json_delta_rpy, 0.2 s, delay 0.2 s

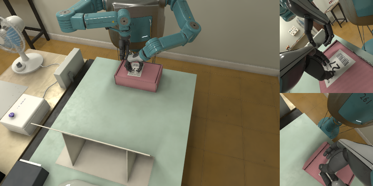R 435 -110 139, 60 -23 -76, -71 29 -65, 30, tips 15 24 124, 21 69 125, 4 69 125. L 493 -48 90, -2 -4 -100, 38 92 -4, 30, tips 15 -25 124, 21 -70 125, 4 -69 125. Base. Camera 1286 -83 850, -63 5 -78, 11 99 -3

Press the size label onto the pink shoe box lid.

{"right": {"position": {"x": 17.2, "y": -24.7, "z": 1.0}}, "left": {"position": {"x": -21.8, "y": 9.7, "z": 0.6}, "grip": 0.32, "thumb": {"thumb_x": 0.7, "thumb_y": -2.3, "thumb_z": 0.1}}}
